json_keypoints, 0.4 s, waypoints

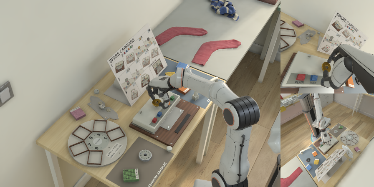R 416 -432 79, 1 -1 -100, 75 -67 1, 22, tips 23 37 156, 24 96 157, 9 64 89, -14 61 79, -31 60 72. Base. Camera 277 847 1391, 12 -71 -70, -98 -19 1
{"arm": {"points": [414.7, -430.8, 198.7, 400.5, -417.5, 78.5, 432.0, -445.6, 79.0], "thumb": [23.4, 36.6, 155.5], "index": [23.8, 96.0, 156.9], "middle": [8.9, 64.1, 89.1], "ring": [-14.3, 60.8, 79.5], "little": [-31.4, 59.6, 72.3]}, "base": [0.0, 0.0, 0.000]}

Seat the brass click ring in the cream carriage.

{"arm": {"points": [414.7, -430.8, 188.7, 406.3, -422.6, 68.6, 426.2, -440.4, 68.9], "thumb": [26.4, 59.1, 146.4], "index": [27.8, 73.5, 146.4], "middle": [8.9, 64.1, 89.7], "ring": [-14.4, 61.1, 79.5], "little": [-30.7, 59.2, 72.8]}, "base": [-0.1, -0.1, 0.000]}
